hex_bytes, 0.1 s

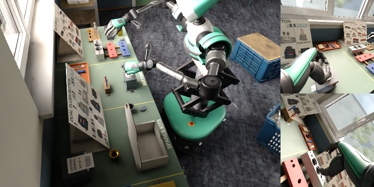R -206 878 1480, -61 79 -6, -56 -48 -68, 61, tips 15 9 124, 24 85 126, 6 84 125, -10 40 66, -21 39 59. L -70 902 1145, -22 73 64, 97 13 18, 1, tips 18 -34 106, 19 -56 108, 6 -44 67, -10 -42 59, -21 -41 54. Base. Camera 1047, 0 70 71, 100 0 0

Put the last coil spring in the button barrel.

8008008008008008005F380080080080080080080080080080080080080080080078A80984C7E983879CFFF800800800800800800800800800800800800800800800800800800
